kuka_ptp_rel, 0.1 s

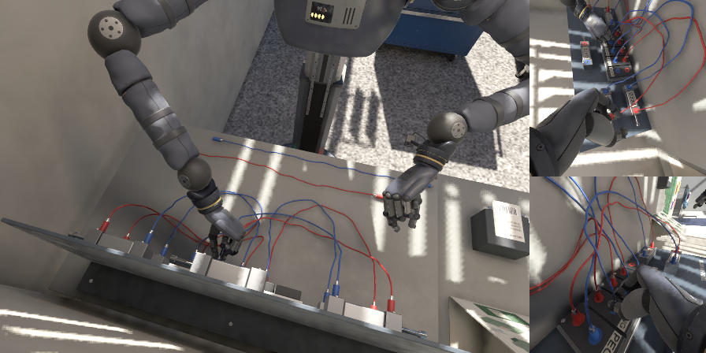R joints 83 36 -121 86 52 -11 -37, 631 -145 115, 74 -9 -67, -14 95 -29, 0, tips 18 33 125, 17 52 126, 6 44 66, -10 42 58, -21 40 53. L joints 18 68 -48 131 5 -44 0, 484 252 204, 68 35 -65, -46 89 0, 10, tips 15 -29 124, 16 -65 125, 7 -43 74, -10 -40 66, -22 -40 59. Torso joints 865. Base. Camera 780 11 848, -46 -13 -88, -24 97 -1

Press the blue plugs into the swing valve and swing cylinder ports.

R: PTP_REL {A1 -0.09, A2 1.13, A3 0.94, A4 1.89, A5 -0.99, A6 -1.27, A7 0.42}
R: GRIP(11.4)
R: SET_thumb({thumb_x -0.2, thumb_y -1.6, thumb_z 0.3})
R: SET_index({index_x 0.3, index_y 1.2, index_z -0.7})
R: SET_middle({middle_x 0.0, middle_y -1.3, middle_z 2.2})
L: PTP_REL {A1 -0.34, A2 -0.54, A3 0.07, A4 0.01, A5 -0.62, A6 -0.95, A7 0.42}
L: GRIP(10.6)
